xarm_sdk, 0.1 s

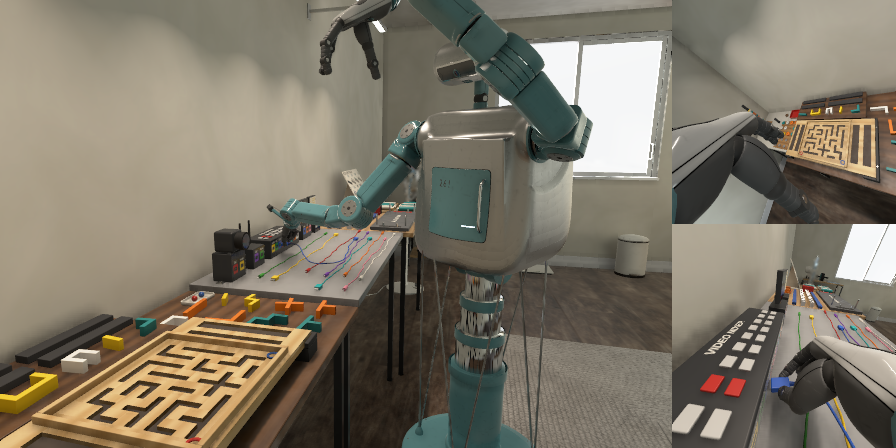R 262 -763 49, 23 -49 -84, -90 -45 1, 0, tips 7 44 119, 15 69 126, 7 45 63. L 557 100 574, 0 0 -100, -100 0 0, 96, tips 15 12 123, 21 -106 124, 4 -106 125. Base. Camera 1066 794 436, -55 -81 -18, -83 56 0
right.set_servo_cartesian([261.9, -763.0, 49.5, 179.1, -32.7, -63.1])
right.set_gripper_position(0)
right.move_thumb(7.3, 44.4, 119.4)
right.move_index(14.9, 69.2, 125.7)
right.move_middle(6.7, 44.7, 62.6)
left.set_servo_cartesian([557.2, 100.3, 574.4, 180.0, -0.1, -90.0])
left.set_gripper_position(850)
left.move_thumb(15.2, 12.0, 123.1)
left.move_index(21.2, -105.7, 124.2)
left.move_middle(4.1, -106.2, 125.3)
base.move(0.0, 0.0, 0.0)

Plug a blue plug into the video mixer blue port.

right.set_servo_cartesian([268.8, -765.7, 47.7, 179.5, -33.0, -62.8])
right.move_thumb(23.1, 75.9, 99.7)
right.move_index(27.1, 15.2, 93.6)
right.move_middle(6.7, 45.0, 63.0)
left.set_servo_cartesian([558.8, 99.0, 573.8, 179.9, -0.1, -90.0])
